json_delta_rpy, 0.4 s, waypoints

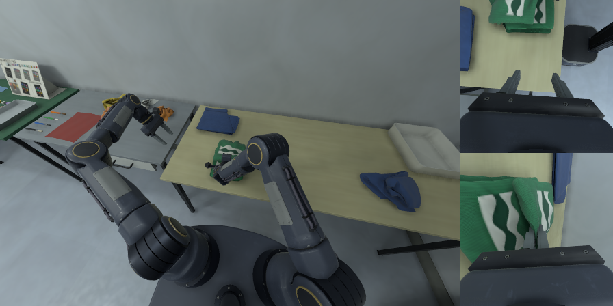R 557 136 99, 83 7 -55, 55 5 83, 5. L 527 459 232, 0 -50 -87, -100 0 0, 66. Base. Head 12 52. Camera 47 19 825, 60 13 -79, 21 -98 0

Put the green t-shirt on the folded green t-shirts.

{"right": {"position": {"x": -35.2, "y": -3.0, "z": -18.9}, "rotation": {"roll": 0.3, "pitch": -4.4, "yaw": 0.1}, "grip": 0.00}, "left": {"position": {"x": 0.2, "y": -0.1, "z": 0.1}}, "base": {"forward": -0.2, "left": 0.0, "turn_left": 0.0}}
